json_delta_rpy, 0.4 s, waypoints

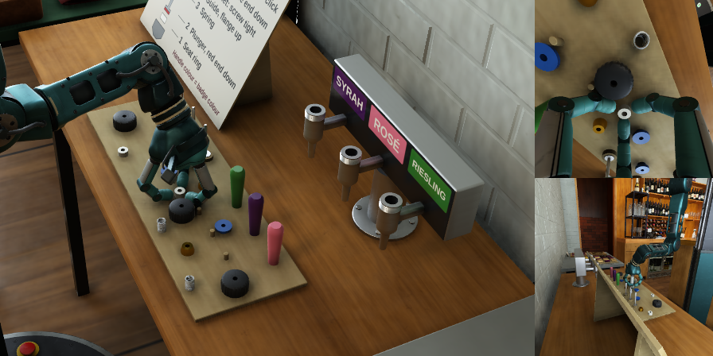R 280 208 7, 0 0 -100, -95 30 0, 25, tips 0 -22 137, 18 10 136, -18 10 136. Base. Camera 709 -799 1010, -20 72 -66, 95 30 4

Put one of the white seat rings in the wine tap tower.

{"arm": {"position": {"x": 0.0, "y": 0.1, "z": 0.4}, "grip": 0.10, "thumb": {"thumb_x": 0.0, "thumb_y": 6.0, "thumb_z": 0.1}, "index": {"index_x": -4.5, "index_y": -3.3, "index_z": 0.1}, "middle": {"middle_x": 4.5, "middle_y": -3.3, "middle_z": 0.1}}, "base": {"forward": -0.2, "left": 0.0, "turn_left": 0.0}}
